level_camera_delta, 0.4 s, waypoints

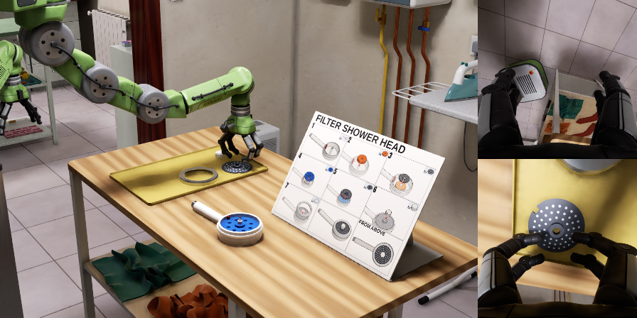R 3 777 1906, 0 100 0, -80 0 60, 39, tips 18 -27 131, 18 27 131, -18 28 131, -18 -28 131. L -773 745 2141, 0 100 0, 64 0 77, 126, tips 18 74 147, 18 -74 147, -18 -74 147, -18 74 147. Base. Camera 806, 0 38 93, 100 0 0

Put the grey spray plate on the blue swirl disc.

R500522500500501499493t500502499i500496499m500496499r500505499 L500500500500501500500 B500500500
